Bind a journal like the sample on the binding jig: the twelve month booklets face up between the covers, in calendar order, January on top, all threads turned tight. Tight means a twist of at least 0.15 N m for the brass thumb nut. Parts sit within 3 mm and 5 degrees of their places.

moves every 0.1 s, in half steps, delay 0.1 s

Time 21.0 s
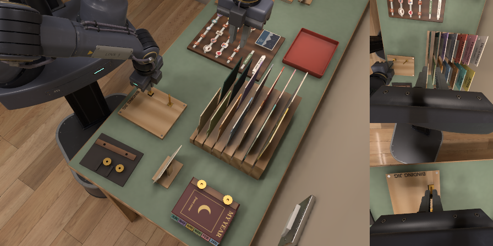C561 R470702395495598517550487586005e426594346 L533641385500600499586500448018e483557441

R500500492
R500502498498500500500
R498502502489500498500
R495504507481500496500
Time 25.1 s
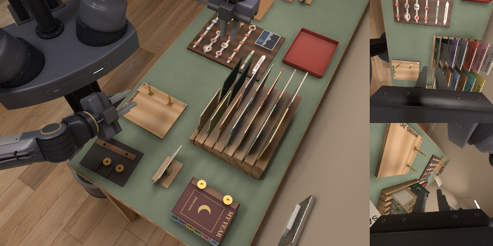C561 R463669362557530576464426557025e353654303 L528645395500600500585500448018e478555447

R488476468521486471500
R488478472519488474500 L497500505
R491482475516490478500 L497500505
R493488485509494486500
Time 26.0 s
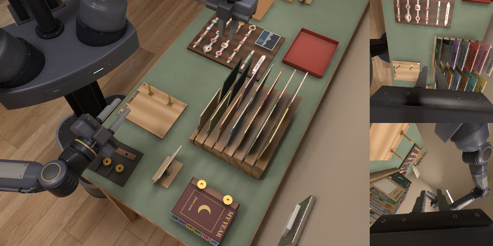C561 R460663353552500585439430537025e353673311 L527646396500600500585500448018e478555448

hold
R501500504 L498500502
L499500504
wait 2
L498498500
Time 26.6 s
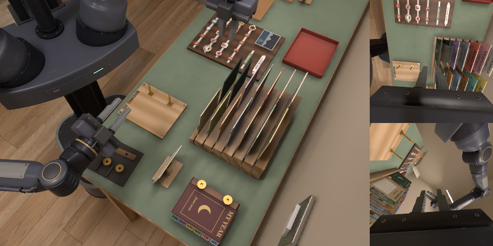C561 R461663353552500585439430537025e353673311 L527646396500600500585500448018e478555448

L502502500
L515518495
L530538488502500502500
L547558481503502506500
L555570477503500506500
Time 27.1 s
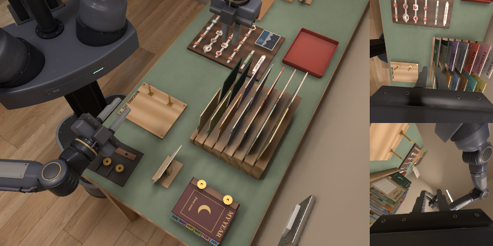C561 R461663354552500585439430537025e353673311 L530650395499600501585501448018e481556445

L553578479503500504500
L542576484500500502500
L525576493
L508572498500500500500
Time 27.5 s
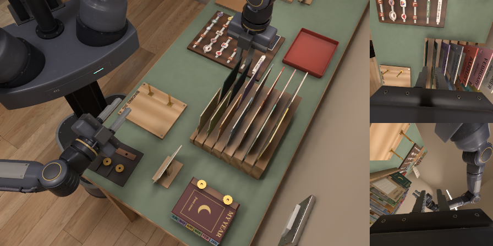C561 R461663353552500585439430537025e353673311 L541666390496600503585505448018e494565434

L498560502
L496548503
L496526503
hold
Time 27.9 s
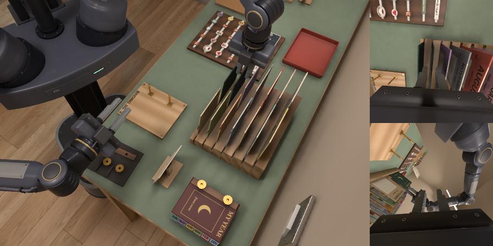C561 R461663353552500585439430537025e353673311 L542679390495600503585505448018e500570429

L498498500
L498498500500500500482
hold
hold
hold
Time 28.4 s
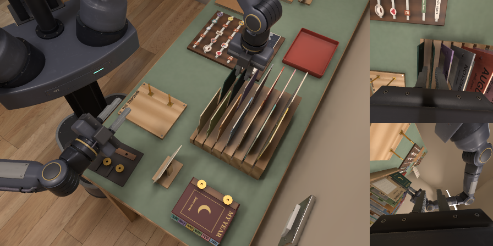C561 R461663353552500585439430537025e353673311 L542680390495600503585505448018e501571429

hold
hold
L498492500
L500464500
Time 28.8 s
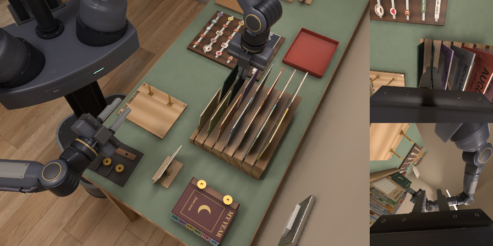C561 R461663353552500585439430537025e353673311 L542680390496600503585505448002e501571429

L502432500
L502404500
L504388499
L504378497
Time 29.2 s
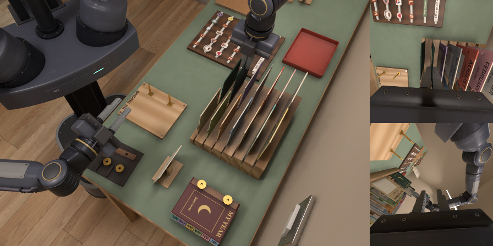C561 R461663353552500585439430537025e353673311 L543665390496600503585505448002e496566432

L497384494500500502500
L471400485506500509500
L440430475512500518500
L414478466518500527500
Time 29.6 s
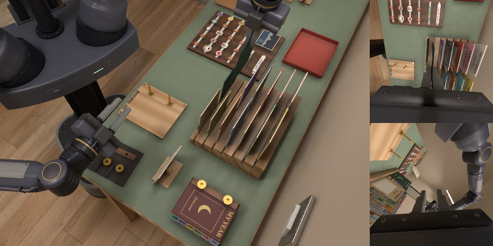C561 R461663354552500585439430537025e353673311 L540643388492600505585510448002e490561436

L399518463521500533500
L392540460521500533500
L390542460521500533500
L389540463519500533500
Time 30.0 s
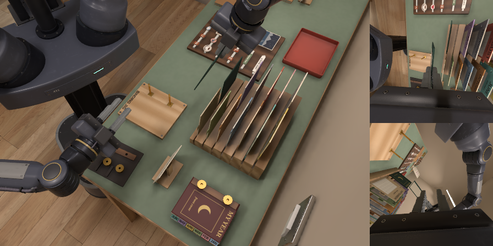C561 R461663353552500585439430537025e353673311 L519647379470594519580535451002e492564428

L391540462519500533500
L395538462519498533500
L397538461521498533500
L414530468517500525500
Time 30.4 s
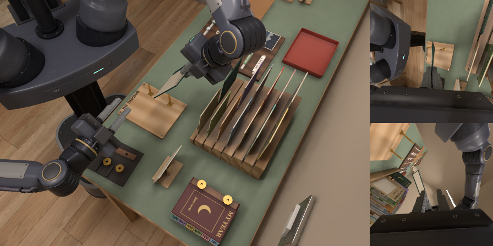C561 R461663353552500585439430537025e353673311 L497655371449580531568560458002e495570416

L437522478512500518500
L463510489504500511500
hold
hold
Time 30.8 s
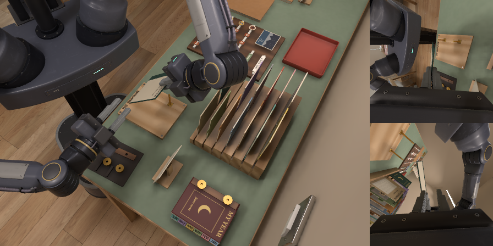C561 R461663353552500585439430537025e353673311 L485659366440571537560571463002e497576407

L500500502
hold
hold
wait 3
R517514505e517494493
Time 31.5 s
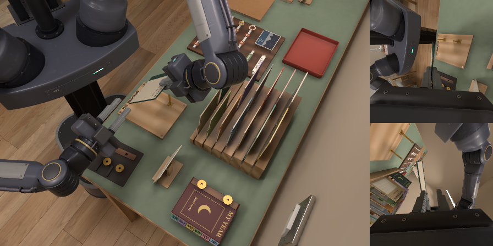C561 R461663353552500585439430537025e353673311 L486659366440571537560570463002e497576407

R536528509e534486487
R548528527e543490492
R547516542e544492495 L500498502
R538508550e537486493
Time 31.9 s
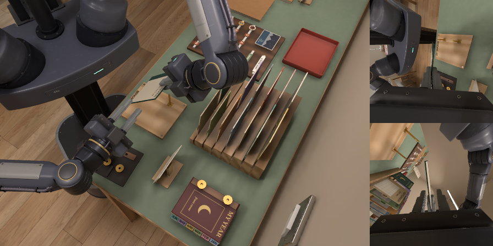C561 R468668357552500586439430537025e358671309 L486659366440571537560570462002e497576407

R526502540
R513498524
hold
hold
